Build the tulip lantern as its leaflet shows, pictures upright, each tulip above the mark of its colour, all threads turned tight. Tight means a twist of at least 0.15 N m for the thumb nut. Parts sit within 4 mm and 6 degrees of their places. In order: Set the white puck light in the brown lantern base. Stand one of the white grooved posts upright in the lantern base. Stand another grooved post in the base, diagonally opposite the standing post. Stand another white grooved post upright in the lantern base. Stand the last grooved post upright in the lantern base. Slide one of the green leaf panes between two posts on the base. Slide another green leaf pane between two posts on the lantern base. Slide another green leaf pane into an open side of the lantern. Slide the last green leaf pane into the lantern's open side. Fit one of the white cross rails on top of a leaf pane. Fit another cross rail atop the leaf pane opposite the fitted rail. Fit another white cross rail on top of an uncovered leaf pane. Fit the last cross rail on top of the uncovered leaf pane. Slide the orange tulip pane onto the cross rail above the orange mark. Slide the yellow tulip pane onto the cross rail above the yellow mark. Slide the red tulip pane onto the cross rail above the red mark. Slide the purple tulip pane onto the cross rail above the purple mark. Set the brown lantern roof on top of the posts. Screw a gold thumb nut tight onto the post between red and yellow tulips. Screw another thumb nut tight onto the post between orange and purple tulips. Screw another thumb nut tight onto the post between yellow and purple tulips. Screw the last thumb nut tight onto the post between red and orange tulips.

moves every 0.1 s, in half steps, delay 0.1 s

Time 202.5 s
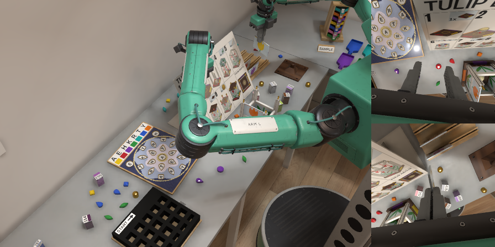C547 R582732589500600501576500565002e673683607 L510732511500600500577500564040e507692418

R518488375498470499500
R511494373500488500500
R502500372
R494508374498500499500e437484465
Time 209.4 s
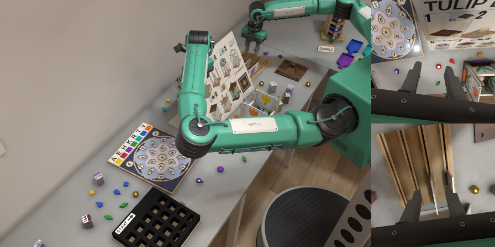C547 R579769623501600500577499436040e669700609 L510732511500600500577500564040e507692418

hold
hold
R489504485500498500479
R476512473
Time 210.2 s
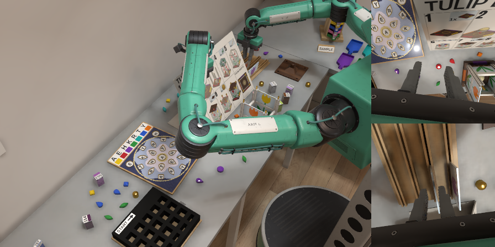C547 R573777618500600500578499437019e663704606 L510732511500600500577500564040e507692418

R504514499
R504506499
hold
R502500501500500500481
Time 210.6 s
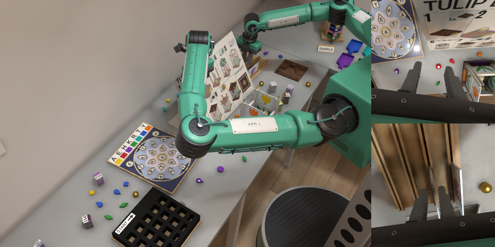C547 R573780618500600500578500437019e663705606 L510732511500600500577500564040e507692418

hold
hold
hold
hold
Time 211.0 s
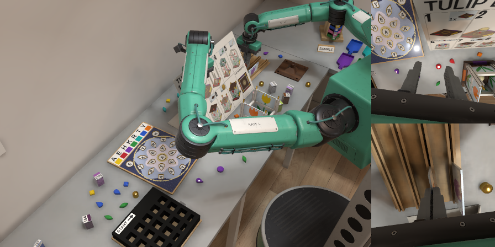C547 R573780618500600500578500437002e663705606 L510732511500600500577500564040e507692418

hold
R502480499
R505458497502496501500
R511428490500482500500
R518408480500466500500
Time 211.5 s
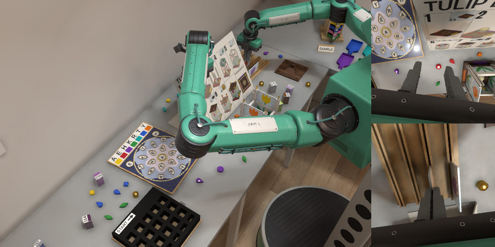C547 R574772617500600500581500442002e665701607 L510732511500600500577500564040e507692418

R528406464500450500500
R538418450498440499500
R541434438498436499500
R541442430498432499500
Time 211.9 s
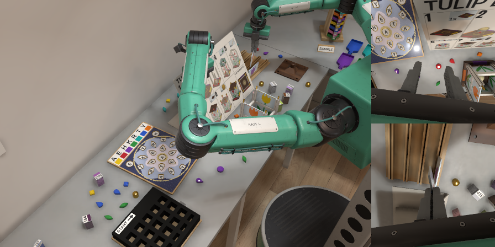C547 R581754606500600500598500481002e673691609 L510732511500600500577500564040e507692418

R538450425498428499500
R535458422498428499500
R532464424500430500500
R528468425500430500500
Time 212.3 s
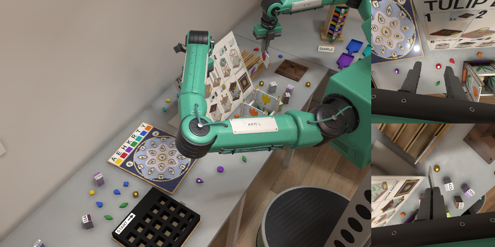C547 R587745592500600500596500528002e677687609 L510732511500600500577500564040e507692418

R524470424498428499500e497484495
R520472423498428499500
R518474422498430499500
R515478419498430499500
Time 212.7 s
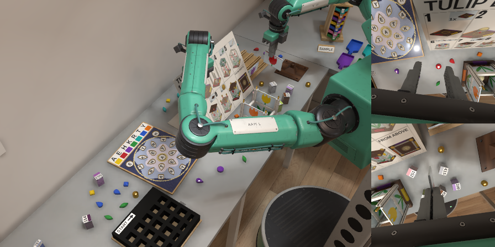C547 R592739573500600500563500578002e677683608 L510732511500600500577500564040e507692418

R511480418498428499500
R509480420500430500500
R503482416500430500500
R499486415498430499500
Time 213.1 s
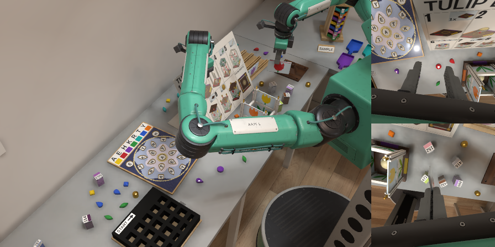C547 R593735555500600501514499599002e669683605 L510732511500600500577500564040e507692418

R496488412498428499500
R490488411498430499500
R486492405500430500500e431498463
R480496402499430502500e425502456
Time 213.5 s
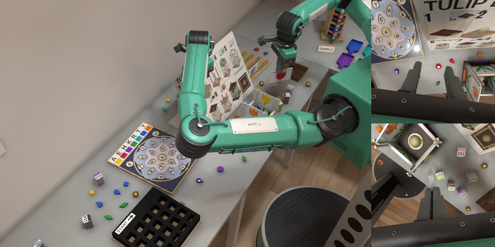C547 R590733535500600500460500592002e655682599 L510732511500600500577500564040e507692418

R472504400498434501500e421508448
R467514405498440499500
R475520431500456500500
R486520459499472502500
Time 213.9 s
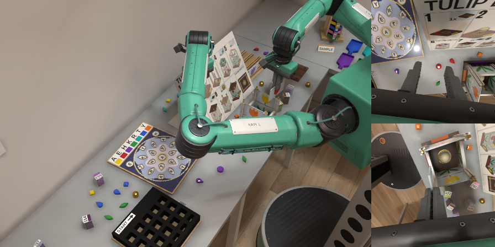C547 R583735517501600500427500568002e642683590 L510732511500600500577500564040e507692419

R496510484
R501502496
R502498501500500500500
hold
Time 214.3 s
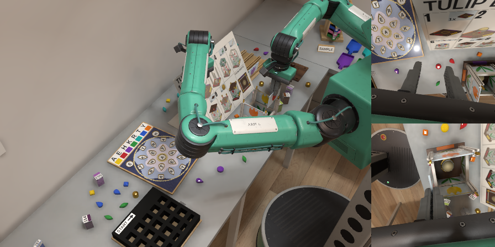C547 R582737514500600500421500562002e638686586 L510732511500600500577500564040e507692419

hold
hold
R504502501
R504506501499500502500
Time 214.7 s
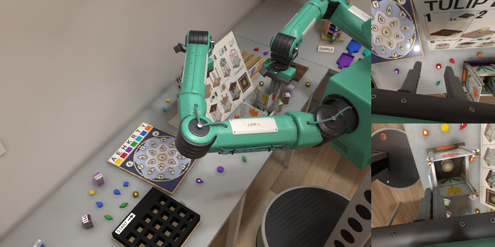C547 R582737514500600500421500562002e638686586 L510732511500600500577500564040e507692419

R502508501
R502508499
R502510499
R504510499
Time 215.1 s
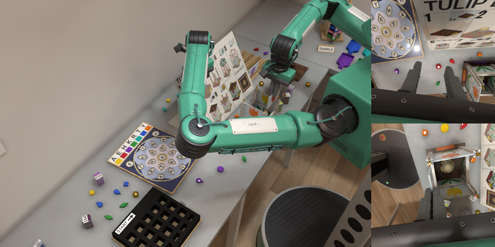C547 R581740514499600500421500562002e638687587 L510732511500600500577500564040e507692419

R504510499
R504510501
R502510501
R502508499
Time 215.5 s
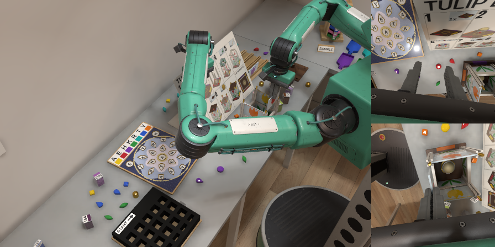C547 R582742514499600500421500562002e638688587 L510732511500600500577500564040e507692419

R502508499
R504508499
R504506499
hold
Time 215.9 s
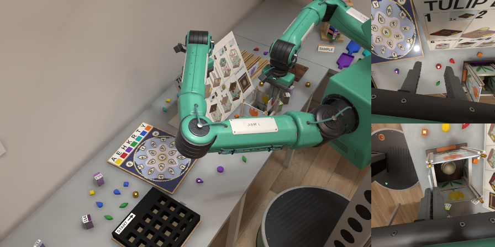C547 R582744514499600500421499562002e637689587 L510732511500600500577500564040e507692419

R502498501
hold
R502500499
R502510499
R504524499
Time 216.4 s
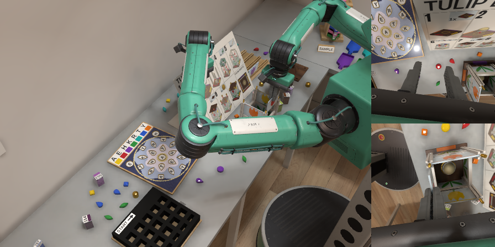C547 R582745514499600500421500562002e637690587 L510732511500600500577500564040e507692419

R504542501
R502552501
R502546499
R502530499
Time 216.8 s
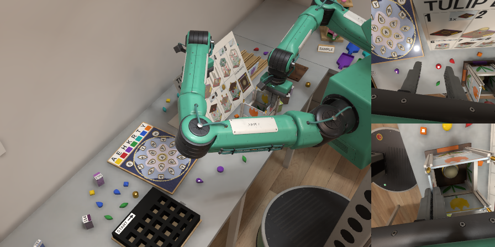C547 R581755514500600500421500562002e636695588 L510732511500600500577500564040e507692419

R504516499
R504506499500500500517
hold
hold
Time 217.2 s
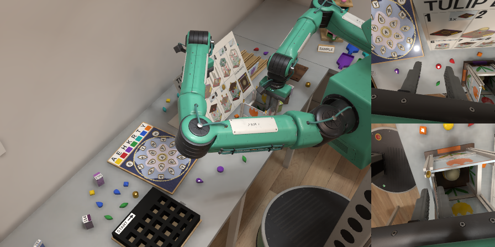C547 R582758514500600500421500562019e636697588 L510732511500600500577500564040e507692419

hold
hold
hold
R502482501
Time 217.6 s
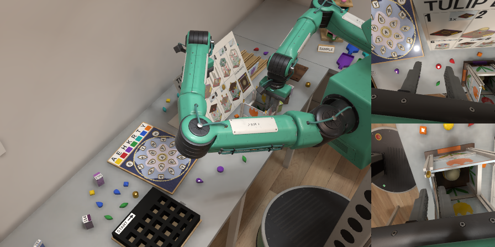C547 R582758514500600500421500562019e636697588 L510732511500600500577500564040e507692419

R501462504499504502500
R503448521499516502500
R505448543500530500500
R505470567500550500500
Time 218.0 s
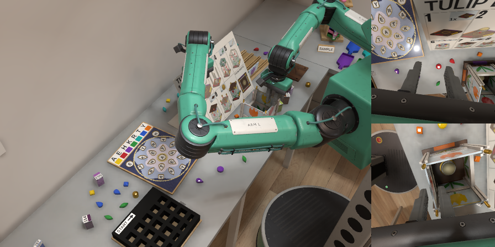C547 R582748519499600500429499571019e640691590 L510732511500600500577500564040e507692419

R507496584501564498500
R508512589501570498500
R507516584500570500500
R507518576502570501500
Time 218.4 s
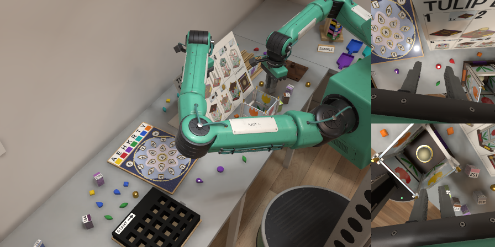C547 R583750538500600499473500596019e652691599 L510732511500600500577500564040e507692419

R506518572502570501500
R505518569502570501500
R505518569500572500500
R505518567500570500500
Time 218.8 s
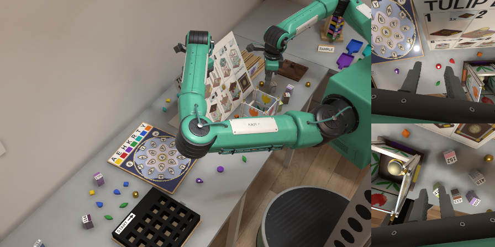C547 R584754553500600500526500596019e660693604 L510732511500600500577500564040e507692418

R508520566502570501521
R506518564502570501500
R506518566500572500500
R506518566500572500500
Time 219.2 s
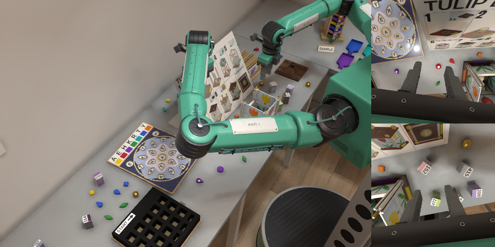C547 R585758568500600500572500569040e668695607 L510732511500600500577500564040e507692418

R506518566502570501500
R506518566502570501500e519500507
R505518567500570500500
R506516572500570500500
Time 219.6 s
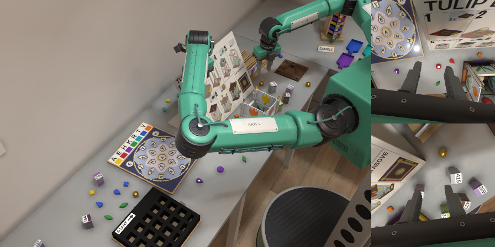C547 R586763583500600500598500522040e673695609 L510732511500600500577500564040e507692418

R505518574502570501500
R506518578502570501500
R507518583500570500500
R506516586500568500500
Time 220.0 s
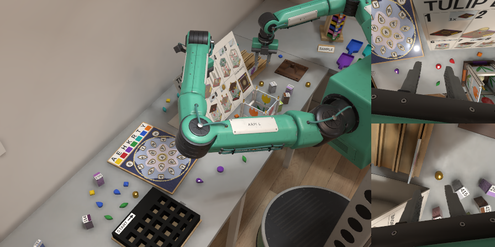C547 R587767600500600500595500469040e677698611 L510732511500600500577500564040e507692418

R507514584502562501500
R505508567502546501500
R505502545500526500500
R503500521500512500500
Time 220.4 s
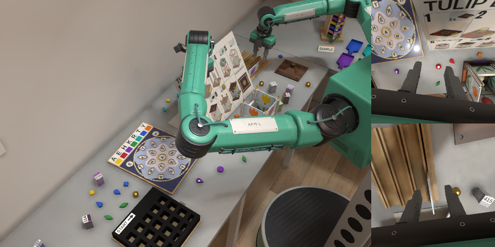C547 R588770615500600499578500438040e679700612 L510732511500600500577500564040e507692418

hold
R502498499
hold
R501498496502500501479
